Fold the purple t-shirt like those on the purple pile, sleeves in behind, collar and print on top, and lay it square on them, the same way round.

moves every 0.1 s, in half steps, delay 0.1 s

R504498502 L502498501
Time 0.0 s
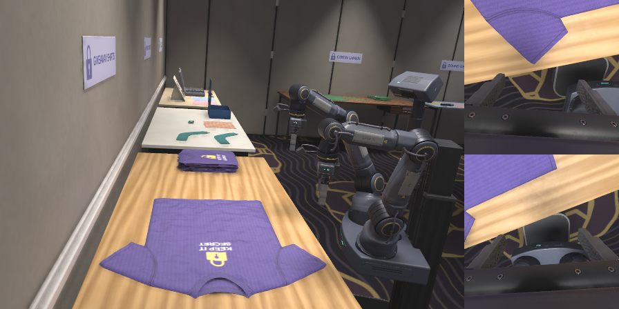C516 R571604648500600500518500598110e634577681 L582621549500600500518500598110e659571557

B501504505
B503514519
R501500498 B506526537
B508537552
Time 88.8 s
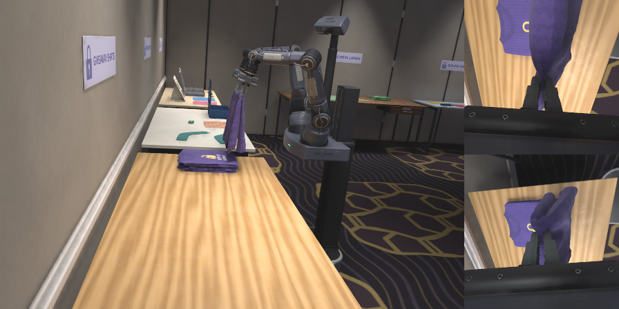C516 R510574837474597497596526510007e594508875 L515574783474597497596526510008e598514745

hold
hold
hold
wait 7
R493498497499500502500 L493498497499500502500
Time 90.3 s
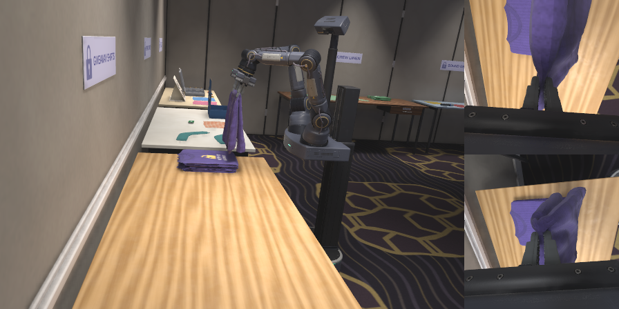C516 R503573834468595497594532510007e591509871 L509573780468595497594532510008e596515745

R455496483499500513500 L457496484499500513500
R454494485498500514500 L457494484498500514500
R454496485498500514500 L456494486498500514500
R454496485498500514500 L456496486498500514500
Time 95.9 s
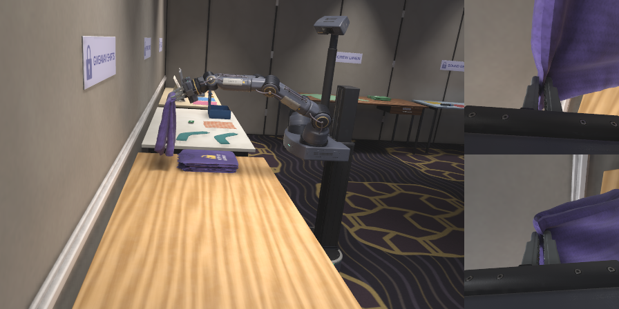C516 R415580816411544491544590507006e543556845 L422580762410544491543590507008e553552756

hold
hold
hold
hold
hold
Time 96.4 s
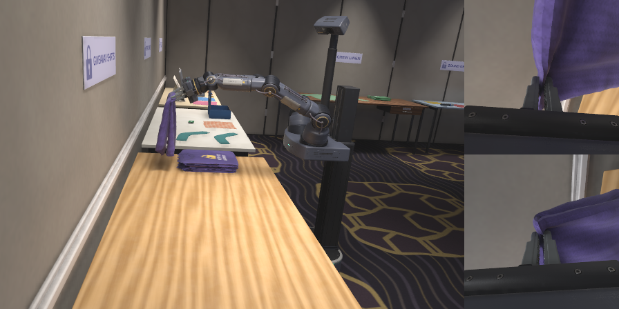C516 R415580816411544491544590507006e543556845 L422580762410544491543590507008e553552756

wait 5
R506506502 L506506501500500500500
R510518502500500500500 L510516502501500498500
R518526503501500498500 L518526503499500497500
R525530502501498498500 L524532504499500497500e507490490
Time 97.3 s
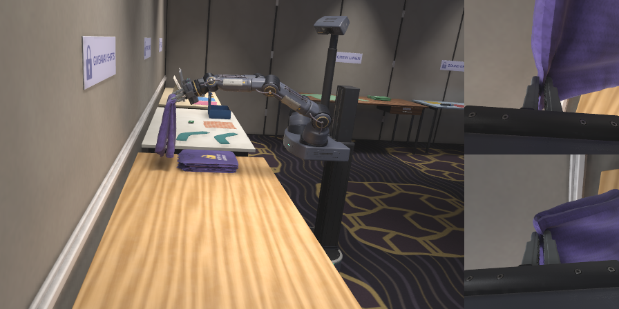C516 R416583816411545491544589507006e544555844 L423583762411545491544589508008e553551756

R531532504501498498500 L530532506501500498500
R533532505502500496500 L532532503502500496500
R534530506500502496500 L534530506500500496500
R537526505500500496500 L536528507500500496500
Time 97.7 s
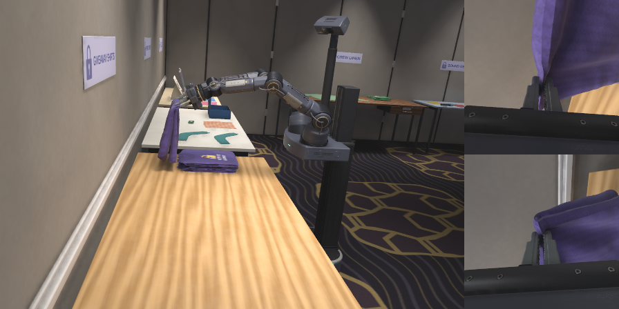C516 R422591817412547491547588507006e548548843 L429590763412547491547588508008e556546754

R539524506500500496500 L541524507
R541520507502500496500 L541520507502500496500
R541520507502500496500 L541520507500500496500
R541520507 L541522507
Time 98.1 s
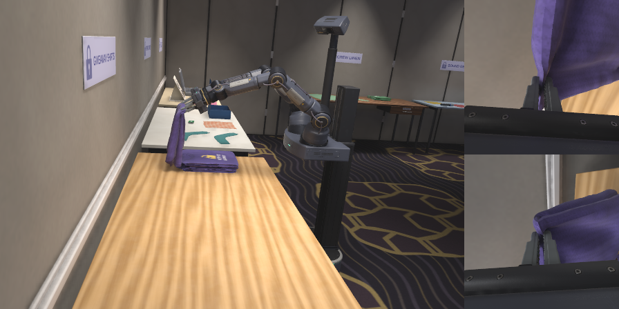C516 R431597818414550491550586508006e554541840 L438597764414550491550586508008e561538757

R541520505499500497500 L543518507499500497500
R541518505500500496500 L543518506502500496500
R543518507 L543520506502500496500
R541520507501500498500 L541520507500500496500
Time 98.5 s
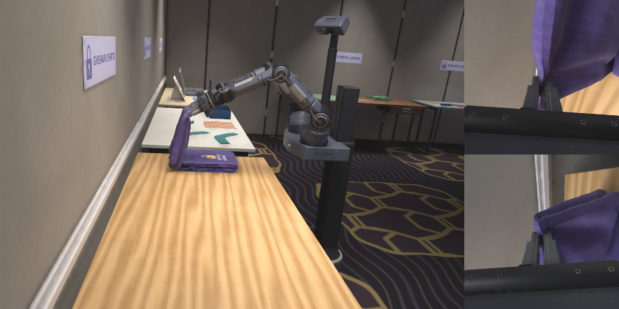C516 R440601819415552491552585508006e560536837 L447601765415552492552585508008e565532763

R541522507502500496500 L541520507e512486512
R541522507500500496500 L543524506500500496500e511490496
R539522506500500496500 L541524505
R540522504 L540522504502500496500
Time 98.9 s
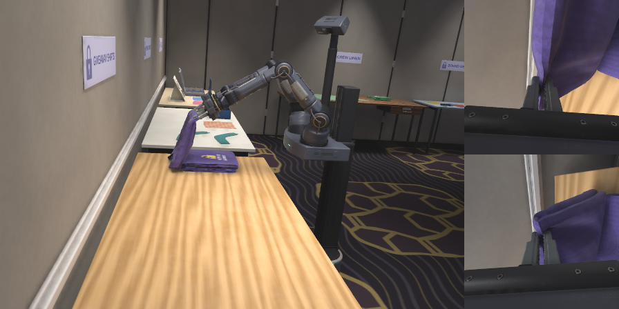C516 R448607821417555491554584508006e564534835 L455606766417555492554584508008e568529763

R539522506502500496500 L539524506502500496500
R539524506500500496500 L539524506500500496500
R536524507500500496500 L539524506500500496500
R539524506500500496500 L538524508500500496500
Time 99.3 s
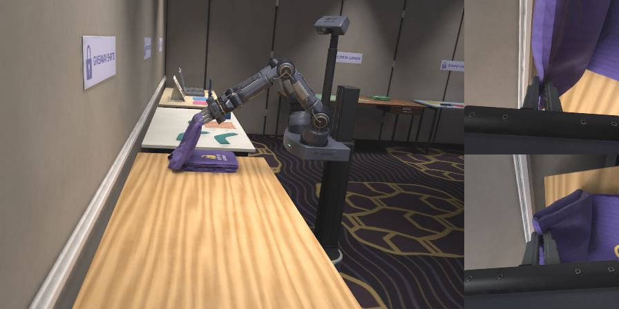C516 R455611821418557491556582508006e567532832 L462611767418557492557582508008e570528759

R539524506502500496500 L539524506
R539524506502500496500 L539526506502500496500
R537526505500500496500 L540526504502500494500
R537526505500500496500 L536526507500500496500
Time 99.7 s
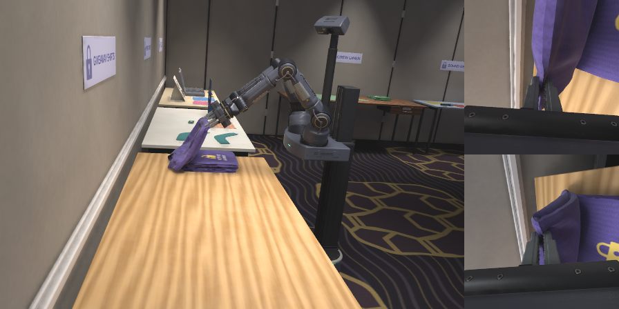C516 R464618822420560492559580509006e571531829 L471618768421560492560580509008e572528754

R536526507501500494500 L536526507500500496500
R537528505 L537528505500500496500
R537528505500500496500e511508479 L537526505500500496500
R537530505501502494500e509510480 L537528505501500494500
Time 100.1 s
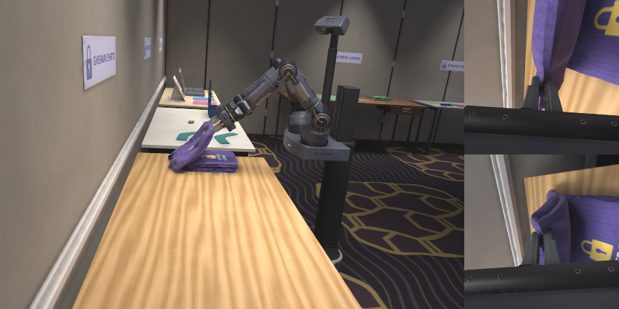C516 R472624823423563492562578509006e573532826 L479624769423563492562578509008e572529751

R534528506 L534528506
R534528506502500496500 L534528506500500496500
R534528506502500494500 L534530506501500494500
R534528506501500494500 L534528506
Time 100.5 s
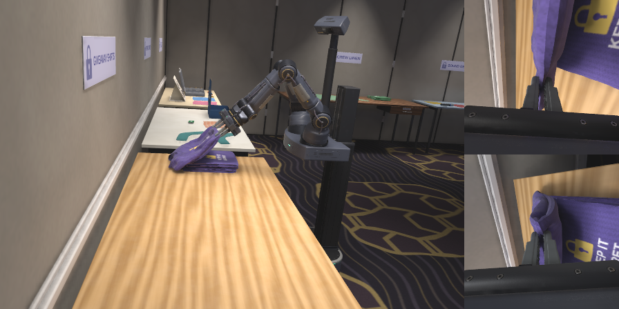C516 R479631824425565493565576509006e575534822 L486631770425566492565575509008e571530749

R534530506 L535530504502500496500
R533530505500500496500 L533530505501500494500
R533530505501500494500 L533530505501500494500
R534532506501500494500 L534532506500500496500e487512499
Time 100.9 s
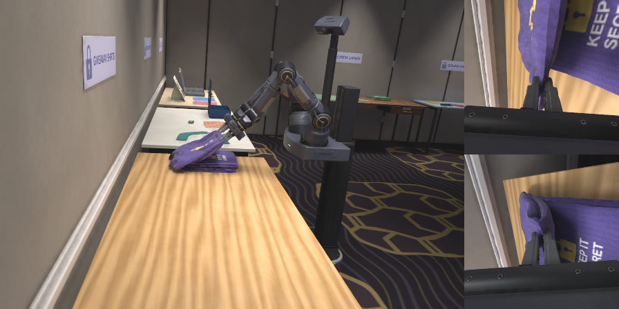C516 R486638825427568493568573509006e576535820 L493638771427568493568573510008e569532747

R534532506500500496500 L534532506500500496500e487512499
R534532506500500496500 L533532505500500496500e487514499
R533530505501500494500 L533532505501500494500
R533532505501500494500 L533530505501500494500
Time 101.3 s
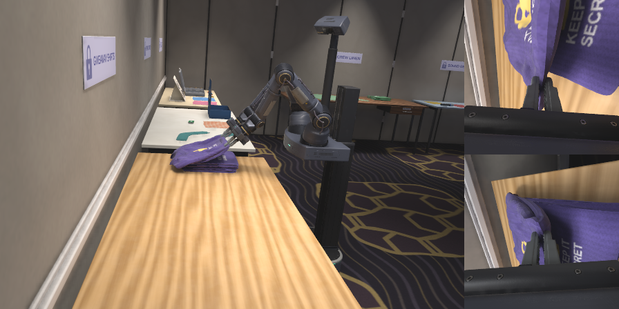C516 R493645826430571493570570510006e576538817 L500645772430571493570570510008e567535747

R533532505501500494500 L533532505501500494500
R531532504 L531532504
R531534504501500494500 L533532505502500496500
R533534505501500494500 L533534505501500494500
